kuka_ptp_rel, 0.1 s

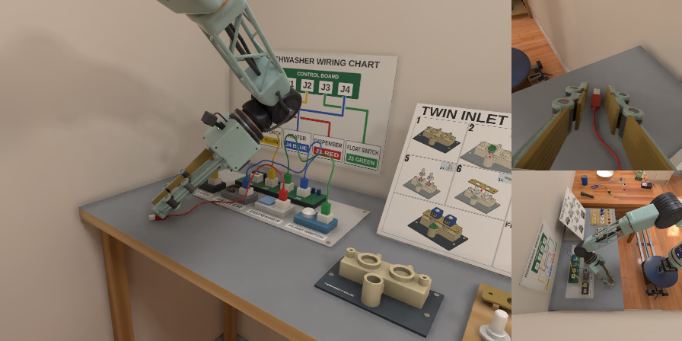R joints -9 70 56 32 92 36, 852 306 39, -59 45 -67, 61 79 0, 31. Torso joints 151. Base. Camera 379 -294 379, 76 56 -33, 60 -80 3

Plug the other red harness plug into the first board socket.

PTP_REL {A1 0.03, A2 0.11, A3 -0.03, A4 -0.01, A5 -0.06, A6 -0.07}
